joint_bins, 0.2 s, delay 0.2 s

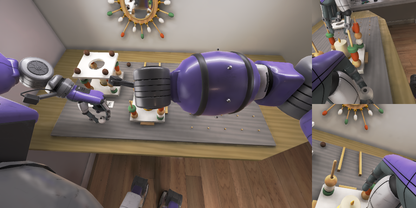R joints 102 6 -96 119 -144 95 -64, 387 134 125, 2 21 -98, 100 -1 2, 23, tips 15 20 124, 15 74 126, 6 43 74, -10 41 66. L joints 57 101 -71 123 133 -39 -58, 253 279 70, -32 -24 -91, -60 80 0, 10, tips 15 -30 124, 15 -66 125, 6 -44 70, -10 -40 62. Torso joints 445. Base. Head 20 59. Camera 144 23 493, 48 18 -86, 34 -94 0

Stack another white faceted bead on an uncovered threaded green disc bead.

131 158 134 147 133 126 127 34 128 135 127 128 122 127 128 128 126 128 128 126 144 98 152 118 112 90 159 0 128 128 128 128 128 128 128 128 127 128 128 127 128 128 128 128 128 128
